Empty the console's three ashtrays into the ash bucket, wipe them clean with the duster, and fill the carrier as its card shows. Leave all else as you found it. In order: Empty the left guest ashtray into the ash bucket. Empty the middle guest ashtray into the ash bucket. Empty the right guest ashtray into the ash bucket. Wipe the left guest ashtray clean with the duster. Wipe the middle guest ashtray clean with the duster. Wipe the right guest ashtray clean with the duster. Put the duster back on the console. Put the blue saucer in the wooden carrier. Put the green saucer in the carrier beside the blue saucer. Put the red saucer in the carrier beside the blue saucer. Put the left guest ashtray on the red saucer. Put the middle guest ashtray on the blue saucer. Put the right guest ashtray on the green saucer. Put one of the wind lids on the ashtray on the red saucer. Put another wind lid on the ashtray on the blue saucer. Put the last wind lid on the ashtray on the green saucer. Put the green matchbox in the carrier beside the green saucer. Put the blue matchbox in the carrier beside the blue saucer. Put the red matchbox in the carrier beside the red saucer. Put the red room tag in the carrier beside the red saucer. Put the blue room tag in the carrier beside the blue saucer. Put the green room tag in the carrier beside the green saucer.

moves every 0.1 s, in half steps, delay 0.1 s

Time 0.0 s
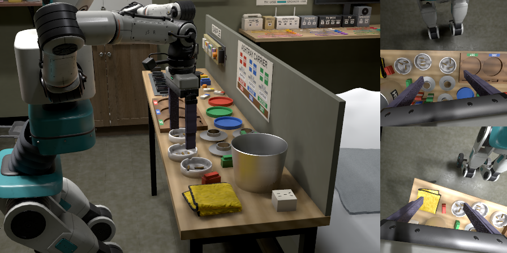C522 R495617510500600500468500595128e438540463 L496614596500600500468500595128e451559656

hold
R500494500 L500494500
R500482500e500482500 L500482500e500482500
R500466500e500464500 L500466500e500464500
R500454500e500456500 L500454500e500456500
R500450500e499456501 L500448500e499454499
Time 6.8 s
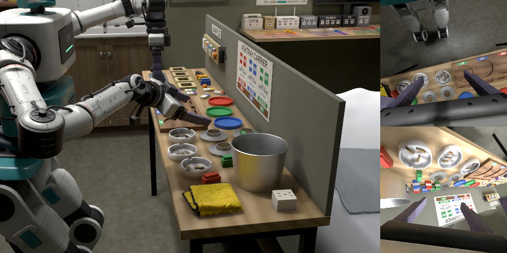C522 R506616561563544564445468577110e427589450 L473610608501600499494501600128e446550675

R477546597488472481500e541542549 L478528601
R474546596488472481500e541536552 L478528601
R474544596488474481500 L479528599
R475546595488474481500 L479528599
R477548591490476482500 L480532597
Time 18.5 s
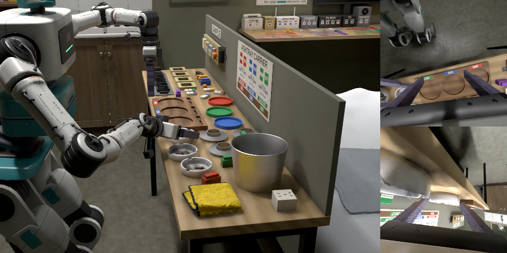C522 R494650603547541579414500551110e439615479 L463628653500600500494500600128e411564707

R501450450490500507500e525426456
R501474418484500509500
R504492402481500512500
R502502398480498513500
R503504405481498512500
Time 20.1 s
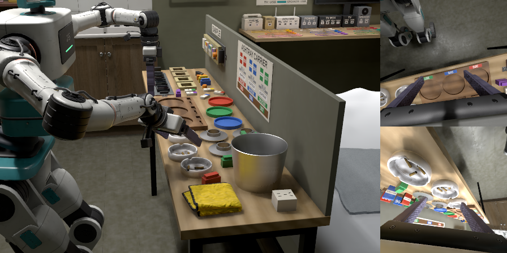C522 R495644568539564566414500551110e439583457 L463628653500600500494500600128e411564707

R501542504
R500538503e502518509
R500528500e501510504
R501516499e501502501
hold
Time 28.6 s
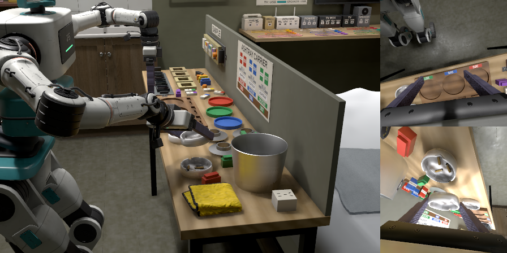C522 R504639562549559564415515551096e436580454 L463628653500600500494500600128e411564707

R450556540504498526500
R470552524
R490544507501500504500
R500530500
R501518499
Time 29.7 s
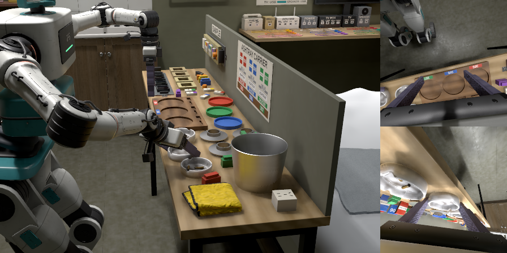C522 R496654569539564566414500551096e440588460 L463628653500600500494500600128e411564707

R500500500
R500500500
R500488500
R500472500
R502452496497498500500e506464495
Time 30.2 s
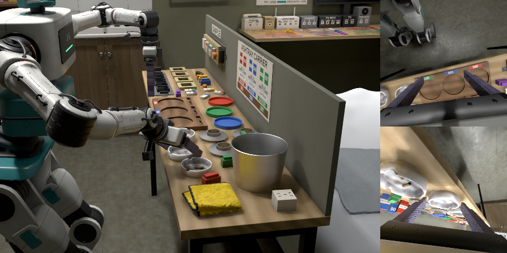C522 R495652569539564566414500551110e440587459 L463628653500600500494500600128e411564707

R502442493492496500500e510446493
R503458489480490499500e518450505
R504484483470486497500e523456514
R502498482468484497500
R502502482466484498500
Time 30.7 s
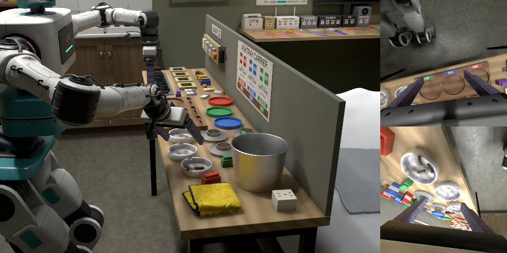C522 R496642566535574557410510543110e443576460 L463628653500600500494500600128e411564707

R505504482467486500500
R505506482469486498500
R505504482468484497500
R507502481468484497500
R504504480468486497500
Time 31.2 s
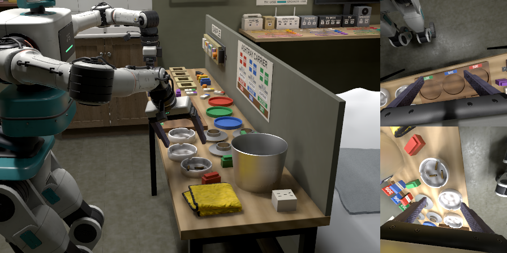C522 R497643561530588537405522524110e450568467 L463628653500600500494500600128e411564707

R504504480468486497500
R505502482466484498500
R505502482466484498500e525472545
R505500482468486497500e522470545
R507500481468486497500
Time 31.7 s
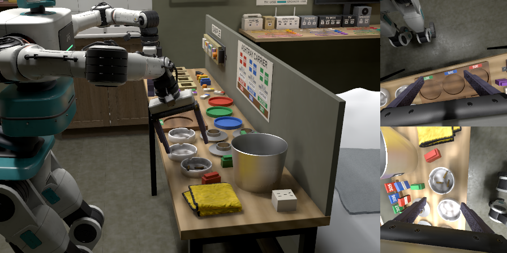C522 R499644556528595512404528501110e457561477 L463628653500600500494500600128e411564707

R505500482468484497500
R507500481468484497500
R507500481468486497500
R507498483469486498500
R507498483469484498500
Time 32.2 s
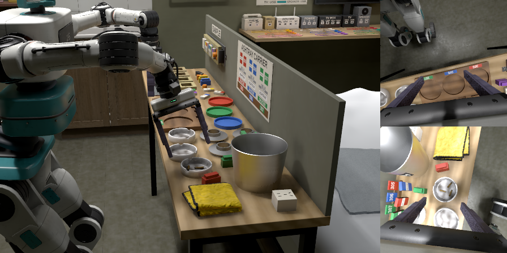C522 R500644550531594487406528479110e461556489 L463628653500600500494500600128e411564707

R507498481468484497500
R507498481468486497500
R508496482468486497500
R508496482468484497500
R508496482468484497500e505492547
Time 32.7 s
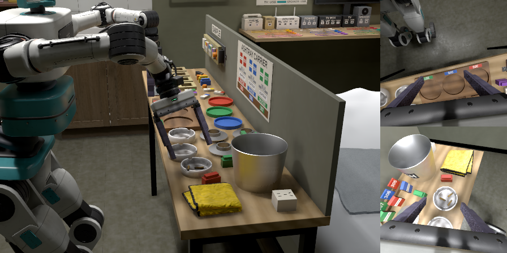C522 R502643545537586464412520457110e464554502 L463628653500600500494500600128e411564707

R508496482468484497500e503492548
R509494481468484497500
R509494481468486497500
R508496482469486498500
R506502486477490499500
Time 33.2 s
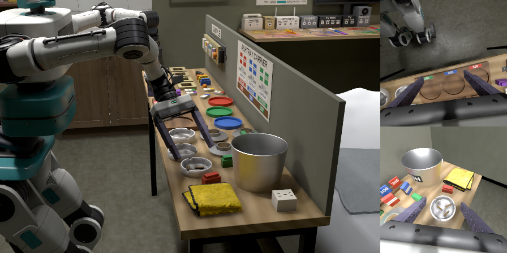C522 R505642540546570445420506441110e465553514 L463628653500600500494500600128e411564707

R506508489486494499500
R503506494492496500500
R501502499
hold
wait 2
R501512501
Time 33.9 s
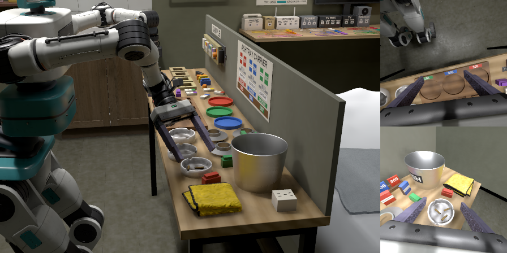C522 R506643538549564441423500437110e465555518 L463628653500600500494500600128e411564707

R504526504
R504538504
R501542501
R500538500
R500530500
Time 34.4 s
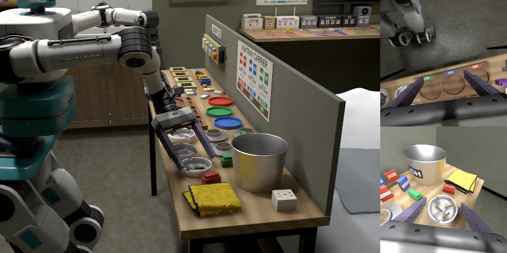C522 R507650539548564440423500437110e466561520 L463628653500600500494500600128e411564707

R500516500
hold
hold
R500500500500500500460
R500500500500500500460
R500500500500500500460
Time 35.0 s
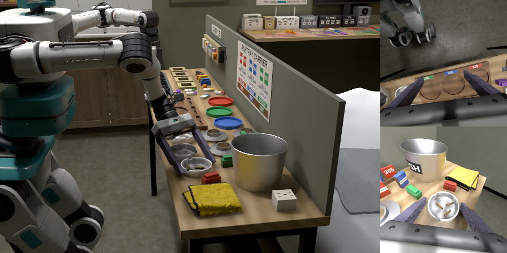C522 R507654539549564441423500437110e466564521 L463628653500600500494500600128e411564707

R500500500500500500460
R500500500500500500490
R500500500500500500490
R500500500500500500490
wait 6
R500488500
R500472500
R500446500e496454490
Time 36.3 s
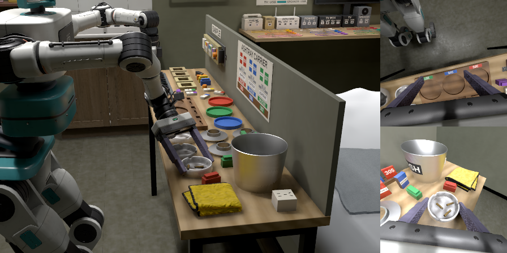C522 R507653539549564441423500436095e466563521 L463628653500600500494500600128e411564707

R500422500
R504404499500500497500
R512398495502500493500
R526400490506500486500
R539408484507500478500
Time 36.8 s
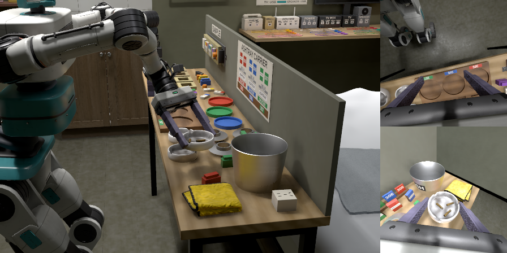C522 R509629538551564442423504436095e464548515 L463628653500600500494500600128e411564707

R549426480509500471500e484458471
R555446480512500468500
R555464480512500468500
R555478480510498467500
R555486480510498467500
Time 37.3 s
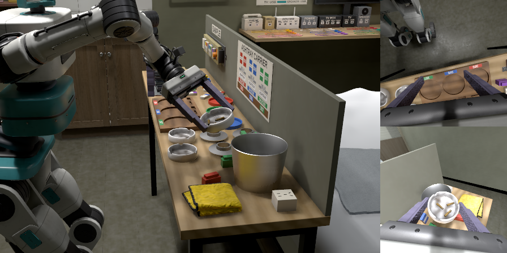C522 R523613533568552448428532438095e461539506 L463628653500600500494500600128e411564707

R555492480512498468500e504522475
R553492479510498467500e507538469
R553492479512500465500e509546468
R553492479513500467500e507546472
R553492479510498467500e506550473
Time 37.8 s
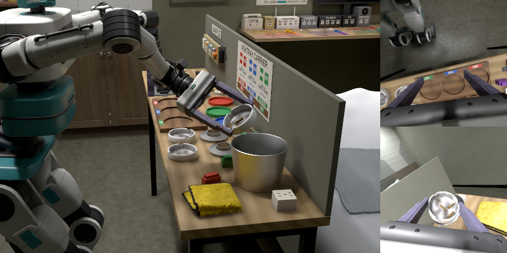C522 R538611527582533454444559442095e462547499 L463628653500600500494500600128e411564707

R552492480510498467500e504552475
R549494480510498469500e502544482
R535500485507498478500e502534490
R520508493508500485500e502534493
R510504496528504483500e498536483
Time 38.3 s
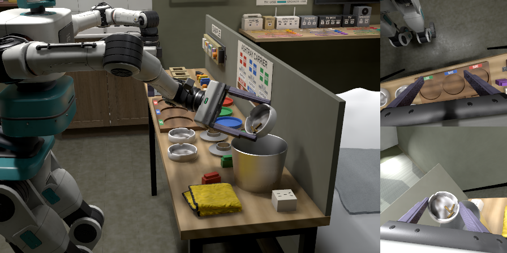C522 R550610522589515457462577448095e463559494 L463628653500600500494500600128e411564707

R503500497548508476500
R500500500567510467500
R499500501580512460500
R500500500586512458500e492542483
R500498500589514458500
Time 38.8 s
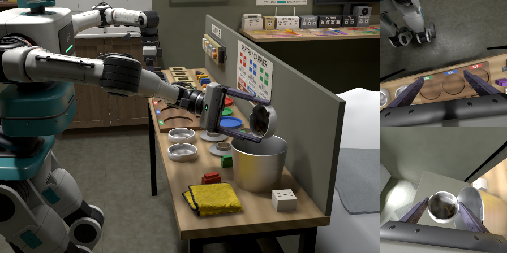C522 R551611522589514457486599504095e462570489 L463628653500600500494500600128e411564707

R500498500589514458500e492538488
R500500500584512459500
R499500501573510464500
R499498501558508472500
R500498500533506483500
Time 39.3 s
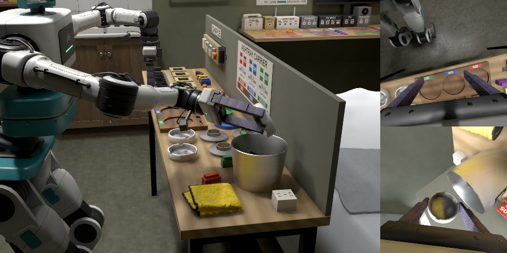C522 R551611522589514457523566571095e459581485 L463628653500600500494500600128e411564707

hold
hold
hold
hold
R500500500496498501500
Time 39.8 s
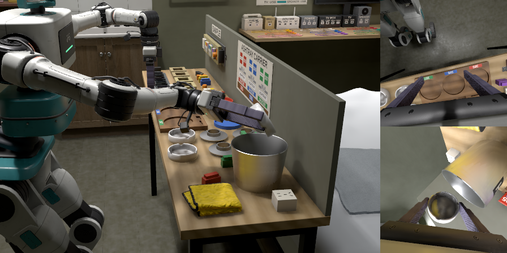C522 R551611521589514457528558576095e459583485 L463628653500600500494500600128e411564707

R500500500477496510500e504482502
R500498500452494522500
R501498501430490533500
R499500501419488541500e511456512
R499500501414486542500
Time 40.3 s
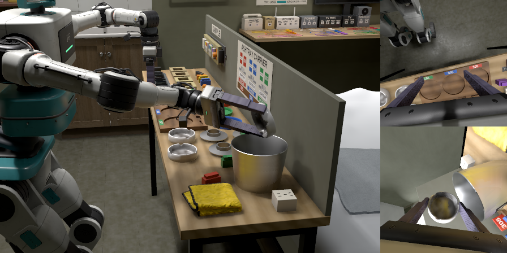C522 R551611522589514457509588546095e460578486 L463628653500600500494500600128e411564707

R500498500413486541500
R500500500413486541500
R500498500416488541500e509456522 Le500502500
R500498500426490534500
R499498501442492528500e502484511 Le500492500
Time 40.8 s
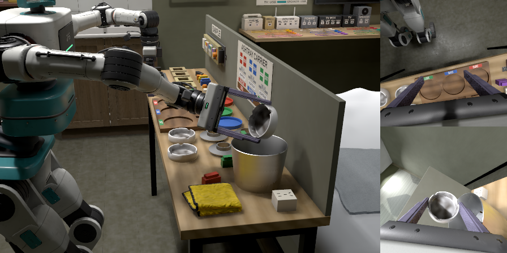C522 R551611522589514457470590467095e463566490 L463628653500600500494500600128e411564707

R491496502466494520500e501478507
R484490506488498514500e500470506
R468494515492500518500
R454502520490502528500
R448504520488502532500
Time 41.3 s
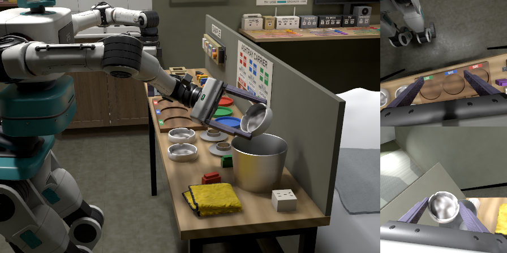C522 R545610524587522456455571445095e463559492 L463628653500600500494500600128e411564707

R447506521488502532500
R447506521488502532500
R447506521488502532500
R447504521488500532500e500478518
R447504521488500532500e500476521
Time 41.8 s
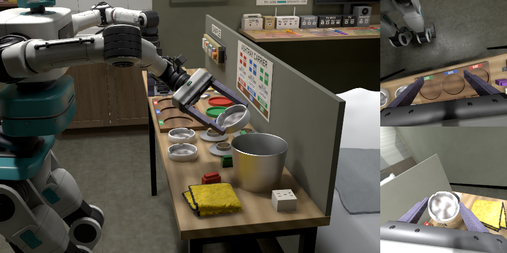C522 R531612530576543452436547440095e463554495 L463628653500600500494500600128e411564707

R445506520490502533500
R445508520488502532500
R447514521488502532500e502480538
R447526521488502532500e502478544
R448550520490502531500e503488548
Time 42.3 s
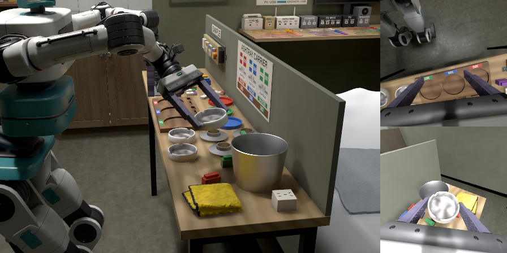C522 R515615536560558445425518437095e463549502 L463628653500600500494500600128e411564707

R452574516492502526500e508514547
R470590511493500517500e512542537
R486600505497500508500e513558526
R496602501e510564523
R500594500
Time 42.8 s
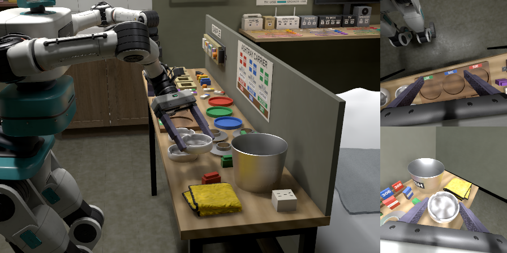C522 R507638539548564440422500437095e466555514 L463628653500600500494500600128e411564707

R501574501
R500552500e503542503
R499532501
R500518500
hold
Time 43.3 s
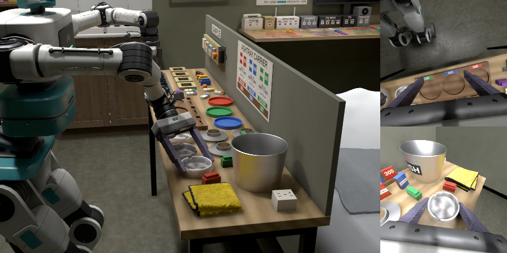C522 R507654539549564441422501437095e466568516 L463628653500600500494500600128e411564707

hold
hold
R500500500500500500515 L503502492497496503476
R500498500 L508504482494490508500
R500488500 L513506472489482512500
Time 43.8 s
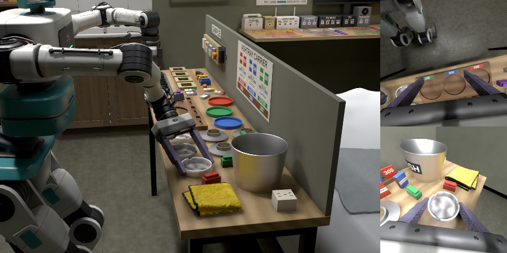C522 R507654539549564441422500437095e466569517 L464629652498600498491501600128e411564707

R500472500 L516508464487478515500
R500448497501500501500 L518508460485476516500
R500430492504502504480 L518508460484474518500e532500482
R504430475512508508500 L518508460484474518500
R506446456521512511500 L519508461484476518500
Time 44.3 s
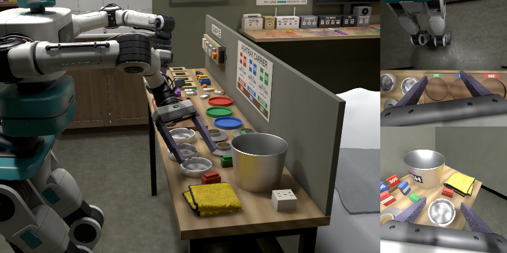C522 R507642537547567442422501438110e466562513 L468631642485597483468511594104e420565702

R507472445526514511500 L518508460484476518500
R507494445528516513500 L519506461485474516500
R508502447529516514500 L517504463485474516500
R508506447529516514500 L517506463484474518500
R508506447526516514500 L519506461484476518500
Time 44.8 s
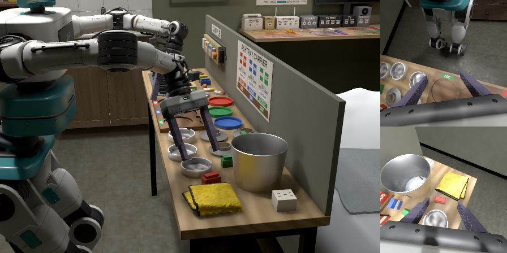C522 R509636523530585457413505450090e461556489 L473633631475590464444517581104e427568698

R507506448526514514500 L520506463485476516500
R507504448529514514500 L520504463485474516500
R508502447529516514500e466508444 L520504463484474518500
R510502448528516513500e470508455 L520506463484474518500
R508502449528516513500e474512462 L520506463485474516500
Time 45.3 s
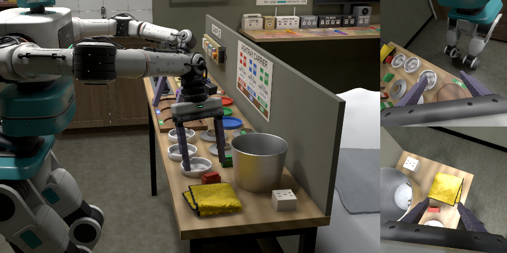C522 R511638508513597479406504465090e452558471 L479634620472578444424517563104e432573694

R508502449528514513500e477512469 L520504463485476516500
R508504452525514513500 L522504461484476518500
R506506465518510508500 L525504462484474518500
R504510478510506505500 L523504463484474518500
L523504463485474516500
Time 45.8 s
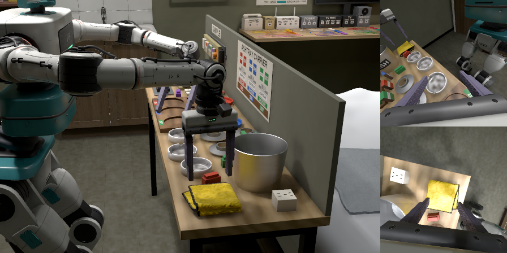C522 R513639496501600500403501477090e446561463 L485635610475564427409510540104e435579690

R500502497500500500500 L526508460485474516500e503518492
R500500500 L526518460485478516500
L524528464487482512500
L517530474493488507500
L508526488
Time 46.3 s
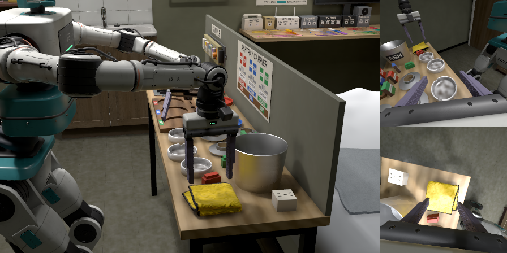C522 R513640496500600500403500477090e446562462 L492640600483550415402500520104e437586686

L503514494500498500500
hold
L500500500
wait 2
R503510500 L501512501
R506522500 L501524501
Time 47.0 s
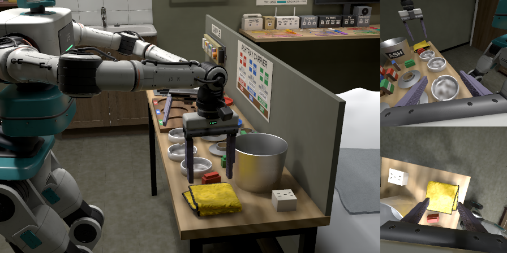C522 R513640496500600500403500477090e446562462 L492643598484550415402500518104e437588685

R507536502 L501536501
R507544502 L501542501
R506546500 L501540501
R503542500 L500530500500500500460
R500534500500500500500 L499514499500500500460
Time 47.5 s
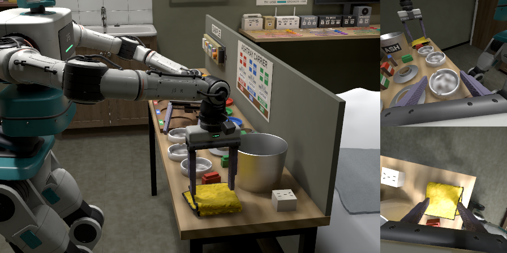C522 R515649496500600500403500477090e448567464 L493652599484550415402500519104e438593682

R500524500 L500504500500500500460
R500514500
hold
L500500500500500500490
R500506500500500500490 L500500500500500500490
R500506500500500500490 L500500500500500500490
R499504501500500500490
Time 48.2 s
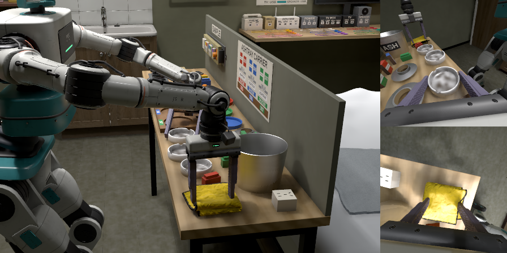C522 R515654496500600500403500477090e449569465 L493654599484550415402500519096e438594681

hold
R499506499500500500490
R499506499501500501490
R499504499500500503490
R499504499499500501490
